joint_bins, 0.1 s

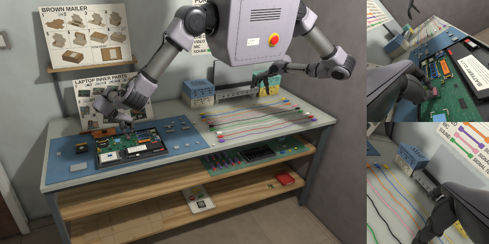R joints -37 43 125 26 -44 13, 320 -370 173, 0 0 -100, 97 25 0, 96, tips 15 -12 123, 26 105 124, 5 106 125, -16 106 122, -40 102 103. L joints -5 41 76 80 -77 -95, 315 457 53, -4 0 -100, -22 97 0, 0, tips 14 -40 124, 21 -56 125, 5 -45 63, -12 -43 56, -28 -40 51. Torso joints 628. Base. Camera -853 611 814, 79 -32 -52, -37 -93 0

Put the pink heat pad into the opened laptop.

128 128 128 128 128 128 255 128 128 128 128 128 128 128 128 128 128 128 128 128 128 128 130 127 125 126 127 126 0 128 128 128 128 128 128 128 128 128 128 128 128 128 128 128 128 128 128 128
